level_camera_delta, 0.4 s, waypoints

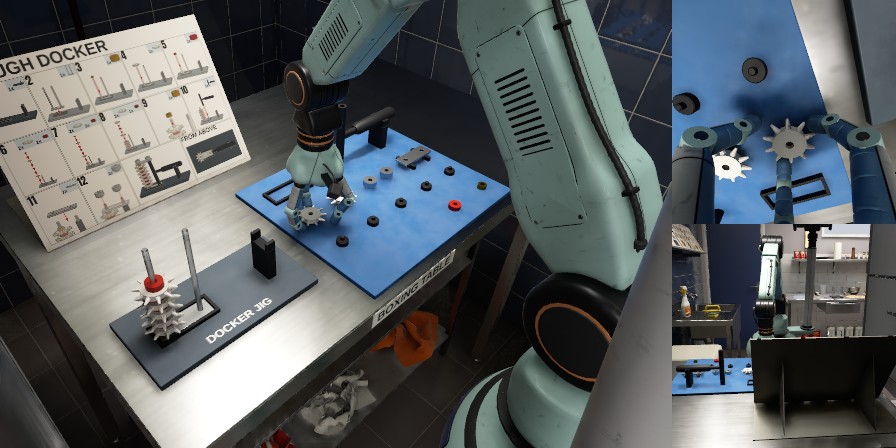R -14 572 700, 0 100 0, -99 0 15, 56, tips 0 -36 147, 31 18 147, -31 18 146. Base. Camera 598, 3 65 76, 100 -4 0

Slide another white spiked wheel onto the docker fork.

R500500500500500500476t500512500i489494500m510494500 B500500500
